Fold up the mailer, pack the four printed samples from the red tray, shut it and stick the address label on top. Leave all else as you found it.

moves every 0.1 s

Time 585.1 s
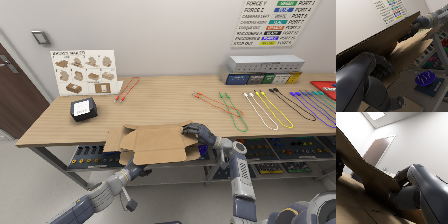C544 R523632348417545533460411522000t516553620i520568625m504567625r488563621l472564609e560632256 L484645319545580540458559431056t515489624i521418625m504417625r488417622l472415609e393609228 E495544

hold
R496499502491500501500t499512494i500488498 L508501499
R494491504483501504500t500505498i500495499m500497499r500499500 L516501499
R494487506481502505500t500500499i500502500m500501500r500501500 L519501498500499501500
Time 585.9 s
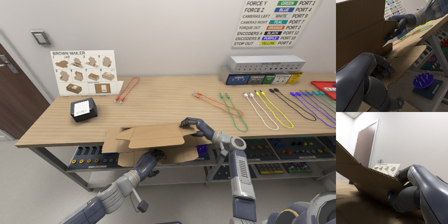C544 R519623351412545517471423557007t516549620i521572625m504570625r488567622l472568609e560632255 L492646318544580541458558431055t515489624i521418625m504419626r488417622l472415609e399615229 E495544

R497486512482501506500t499467504i500518501m500517501r500515500l500515500
R498488514482500506500t499461503i500524500m500523500r501525499l500520500e511497513 Lm500499500
R500489515483501506500t499472501i500516500m500516500r501523499l501514500e512496514
R501489515483501506500i500506500m500506500r500518498
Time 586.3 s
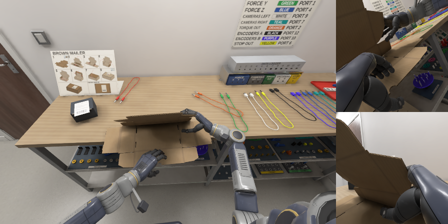C544 R518618356409541507477437574063t515514625i521594626m504591626r488587622l472587609e564631261 L492646318544580541458558431056t515489624i521418625m504418625r488417622l472415609e399615229 E495544

R499489515482500506500t500494500m500497500r499502500l500503499
R498489515482501505500t500497500r499496501
R499489515483501505500r500494501l500502499
R500491516483502506500r500496500
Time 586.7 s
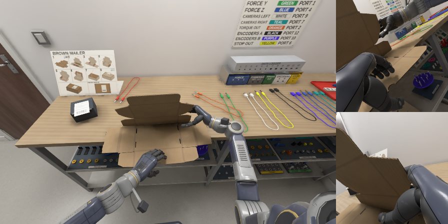C544 R517613364405532497483460590075t515503624i521596626m504591626r488593622l472591609e567628268 L492646318544580541458558431056t515489624i521418625m504418625r488417622l472415609e399615229 E495544

R499494517482502506500
R499496518482503505500r500499500
R499497518483504505500
R500497517484504505500i500498500
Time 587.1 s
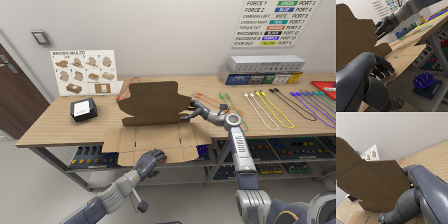C544 R517611372403523493489485598075t515503624i521596626m504590626r488591621l473589609e570625275 L492646318544580541458558431056t515489624i521418625m504418625r488417622l472415609e399615229 E495544

R505496516485503505500i500496500
R517495513489502503500i500495500
R529494508493501502500
R538493502498500500500
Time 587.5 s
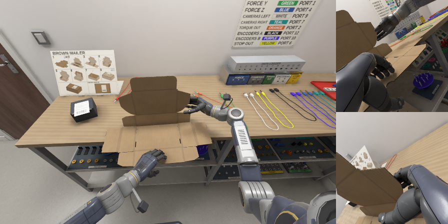C544 R524609378402516492493502600072t515503624i520591626m504590626r488591621l473589609e573622280 L492646318544580541458558431056t515489624i521418625m504417625r488417622l472415609e399615229 E495544

R539493495503497497500e518491505
R529496485508491493500
R517498476512487489500
R508499470515484487500
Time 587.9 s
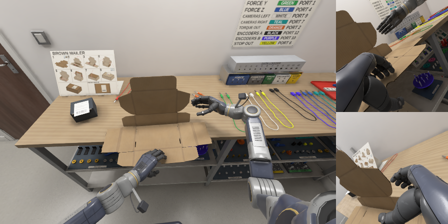C544 R536607372405527484481493598072t515503624i520591626m504590626r488591621l473589609e579619281 L492646318544580541458558431056t515489624i521418625m504417625r488417622l472415609e398615229 E495544

R503500468516483487500
R497501471516482486500
R493501476516482486500
R489502481517482486500
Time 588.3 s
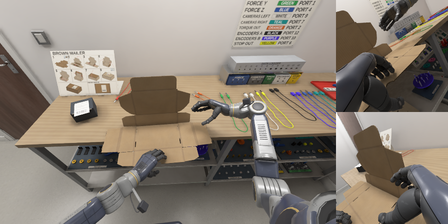C544 R537609359419551470454477586072t515503624i520591626m504590626r488591621l473589609e582617281 L492646318544580541458558431057t515489624i521418625m504417625r488417622l472415609e398615229 E495544

R485503485517482486500 Lm500501499
R481503489516482487500
R478504491516483487500
R477504492517483486500e501489513
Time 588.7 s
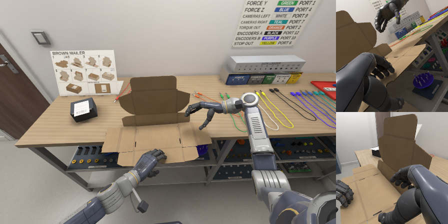C544 R530612354441574467428470563072t515503624i520591626m504590626r488591621l473589609e583614286 L492646318544580541458558431056t515489624i521418625m504418625r488417622l472415609e399615229 E495544

R477504492517483486500
R477505492517483487500 Lm500501500
R475507493516483487500 Lm500501501
R473511496516483487500
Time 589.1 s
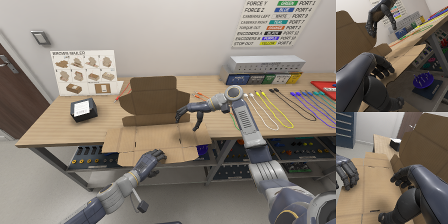C544 R522615352463590475411474537072t515503624i520591626m504590626r488591621l473589609e582610292 L492646318544580541458558431056t515489624i521418625m504418625r488417622l472415609e399615229 E495544

R470515499516484487500
R467520502516484488500
R465524505516484488500
R462528507516485488500
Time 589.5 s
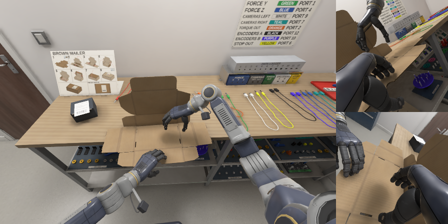C544 R507625353489599494401490505072t515503624i520591626m504590626r488591621l473589609e575606299 L492646318544580541458558431056t515489624i521418625m504418625r488417622l472415609e399615229 E495544

R463529508514486489500e481492515 Lm501500500
R477518505509492494500
hold
Lm500499500
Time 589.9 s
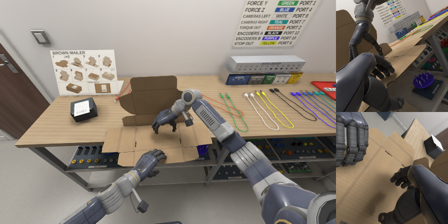C544 R497632356500600507400500491072t515503624i520591626m504590626r488591621l473589609e570604303 L492646318544580541458558431056t515489624i521418625m505418625r488417622l472415609e399615228 E495544

R502499499
R501500499500500500500 Lm499500500
Lm499500500
hold
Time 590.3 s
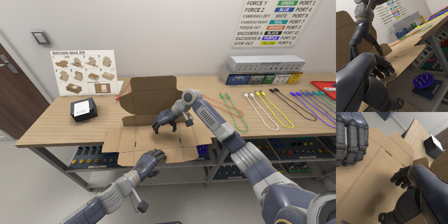C544 R497633356500600507400500491072t515503624i520591626m504590626r488591621l473589609e570604303 L492646318544580541458558431056t515489624i521418625m504417625r488417622l472415609e399615229 E495544

hold
L501500499
hold
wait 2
R497507505 L497500503
